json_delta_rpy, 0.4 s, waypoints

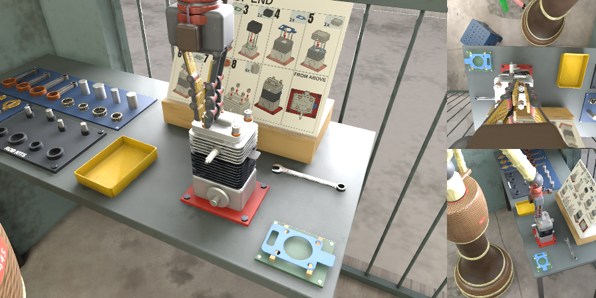R 529 166 225, 0 0 -100, -75 66 0, 12. Camera 403 -329 542, 24 75 -62, 95 -31 -1

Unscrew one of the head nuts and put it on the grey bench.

{"arm": {"position": {"x": 0.5, "y": -0.1, "z": 0.7}, "rotation": {"roll": 0.1, "pitch": -0.4, "yaw": 14.5}, "grip": 0.06}}
